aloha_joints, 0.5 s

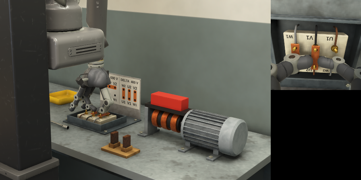R joints -25 59 8 108 -32 18 -38, 464 255 48, 0 -1 -100, 0 100 -1, 7, tips 0 -17 159, 30 106 171, 0 13 160, -30 100 174. Torso joints 941. Base. Camera -714 -910 573, 74 62 -26, 64 -77 1
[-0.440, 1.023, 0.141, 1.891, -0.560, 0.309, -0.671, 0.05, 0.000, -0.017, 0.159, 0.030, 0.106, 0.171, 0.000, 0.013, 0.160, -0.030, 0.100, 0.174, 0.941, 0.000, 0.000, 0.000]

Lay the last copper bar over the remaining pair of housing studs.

[-0.439, 1.024, 0.141, 1.891, -0.561, 0.308, -0.671, 0.09, 0.000, -0.019, 0.158, 0.030, 0.116, 0.164, 0.000, 0.017, 0.160, -0.030, 0.114, 0.166, 0.941, 0.000, 0.000, 0.000]
